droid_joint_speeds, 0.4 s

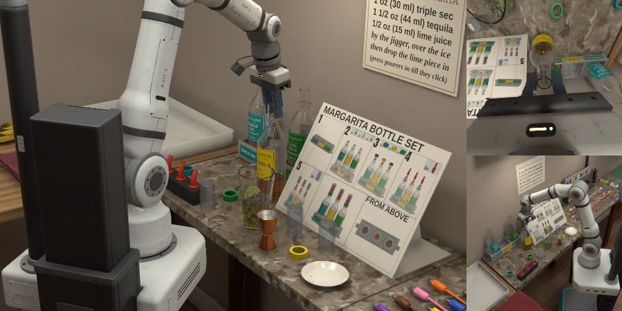R joints 17 15 107 -4 50 22, 542 -162 246, 14 -10 -99, 60 80 1, 28. Torso joints 498. Base. Camera -1195 -640 865, 88 30 -38, 32 -95 0

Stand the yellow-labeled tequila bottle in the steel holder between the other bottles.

[-0.07, 0.00, -0.24, 0.00, 0.24, 0.06, 1.00, 0.000, 0.000, 0.000, 0.000]
